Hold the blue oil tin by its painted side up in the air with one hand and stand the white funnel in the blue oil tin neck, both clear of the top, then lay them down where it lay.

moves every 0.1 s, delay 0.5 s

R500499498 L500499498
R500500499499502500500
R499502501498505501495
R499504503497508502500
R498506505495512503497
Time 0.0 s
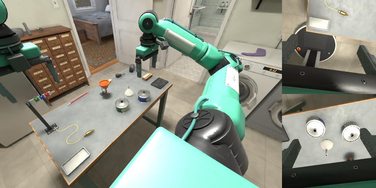C541 R506581381500600500438500422110e589564363 L419563323501600500563499578110e382547246

R497507506494515504500
R496508507493516504496
R496508508493517504500
R496509508493517504497
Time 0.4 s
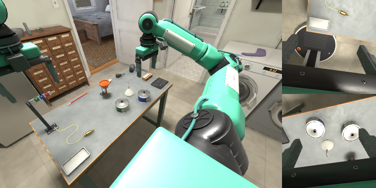C541 R506582382499600497434498425105e589565363 L419563323501600500563500578110e382547246

R497509507493517504500
R496508507493517504496
R496508508493517504500
R496508508493517504497
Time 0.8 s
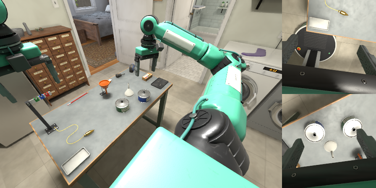C541 R505585385493599489420487441098e591563362 L419563323501600500563500578110e382547246

R496508508492517504500
R496508508492517504496
R496508509493517504500
R496508509493517504496
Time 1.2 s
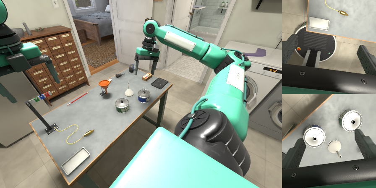C541 R503589389484597481409478465091e593561361 L419563323501600500563500578110e382547246

R495508509493517504500
R496508509493517504497
R496508509493517504500
R496507509493518504496
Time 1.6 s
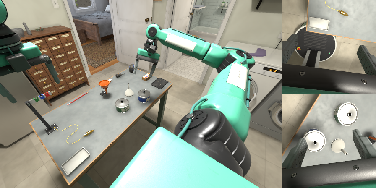C541 R501593393473593475405470492084e595559359 L419563323501600500563500578110e382547246

R496508509493517504500
R496508509493517504497
R496508510493517504500
R496508510493517504496
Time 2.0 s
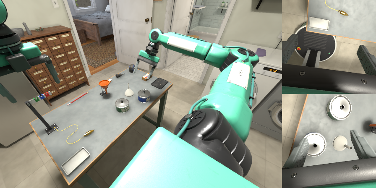C541 R499597397461588473408466519077e596557358 L419563323501600500563500578110e382547246

R496508510493517503500
R495507510493517504497
R496508510493517504500
R497508510493517504496
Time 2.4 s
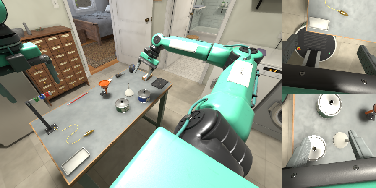C541 R497601402450583475419465546070e597555357 L419563323501600500563500578110e382547246

R497508510493517504500
R496508510493518504496
R495508509493518504500
R495508508493517504500
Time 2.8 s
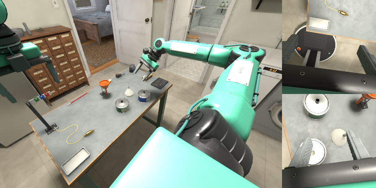C541 R495605407440578480435467568063e598554356 L419563323501600500563500578110e382547246

R495509507493517504500
R495510506493517504500
R495510505493517504500
R495511504493517504500
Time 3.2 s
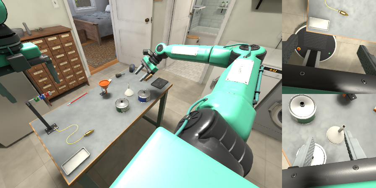C541 R493609412432573489456473586055e599552355 L419563323501600500563500578110e381547246

R494511503493517504500
R494511503493517504500
R494511503493517504500
R494510502493516503500
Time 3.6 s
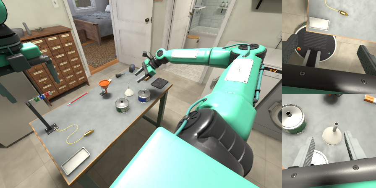C541 R491614415427568499481481596055e599552355 L419563323501600500563500578110e382547246

R495508501495513503500
R497506500496510502500
R498503500498506501500
hold
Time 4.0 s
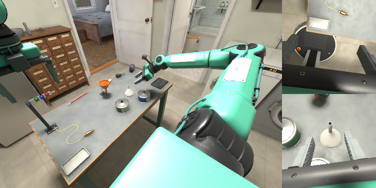C541 R488619417424564510506492599055e598552356 L419563323501600500563500578110e382547246

hold
hold
hold
R501498498
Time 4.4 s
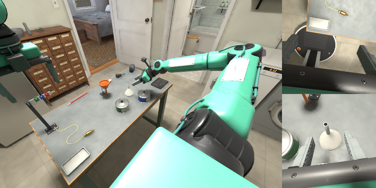C541 R487623418424563519524500597055e598552356 L419563323501600500563500578110e382547246

R501498497
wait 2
R499499499500500500493
R492504500
R485510500500501501486
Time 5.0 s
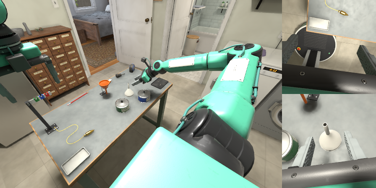C541 R486623418425563519525500597055e598552356 L419563323501600500563500578110e382547246

R482514501
R481513502500500500494
R482512502500500500500
R484512502500500500495
